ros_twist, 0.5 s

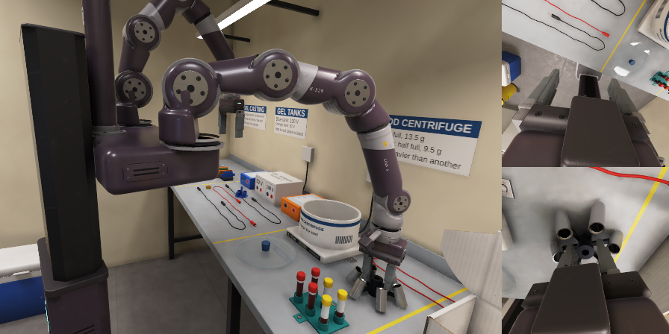R 451 -438 40, 0 0 -100, 15 -99 0, 42. L 391 136 354, 0 0 -100, 0 -100 0, 94. Base. Camera -203 -686 464, 63 74 -23, 77 -64 5

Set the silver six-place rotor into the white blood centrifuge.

right_twist: {linear: {x: 0.000, y: 0.001, z: 0.000}, angular: {x: 0.00, y: 0.00, z: 0.00}}
right_gripper: {position: 0.000}
left_twist: {linear: {x: 0.000, y: 0.000, z: 0.000}, angular: {x: 0.00, y: 0.00, z: 0.00}}
left_gripper: {position: 0.094}
cmd_vel: {linear: {x: 0.000, y: 0.000}, angular: {z: 0.000}}
